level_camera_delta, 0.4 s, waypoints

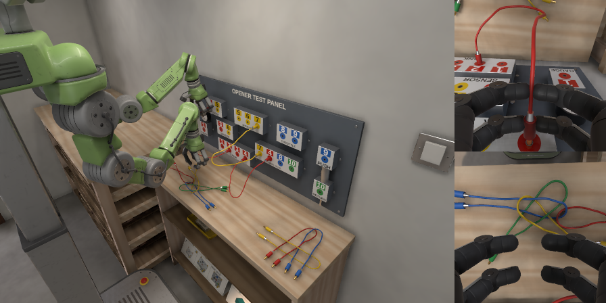R -176 675 1024, 0 100 -1, -66 1 75, 21, tips 19 -18 130, 18 19 131, -18 18 131, -18 -18 131. L -141 510 1217, 17 97 15, -67 0 74, 0, tips 18 8 130, 18 -7 130, -18 -11 129, -18 12 129. Base. Camera 805, -3 51 86, 100 6 0

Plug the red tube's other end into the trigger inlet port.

R500501500500500500501t500500500i500500500m500500500r500499500 L505488504500500500500t500490494i500516490m500514492r500486492 B500500500
